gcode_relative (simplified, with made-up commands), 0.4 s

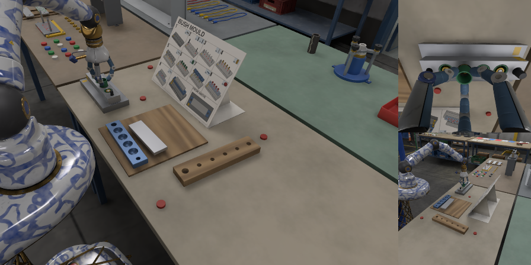R 491 364 83, 1 0 -100, 65 76 1, 27, tips 0 -21 146, 17 10 146, -20 12 146. Base. Camera -30 -622 707, 58 50 -64, 68 -73 3

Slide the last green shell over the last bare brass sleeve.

G91 G1 X0.1 Y0.3 Z-11.4 A0.0 B0.0 C0.0 S11.3
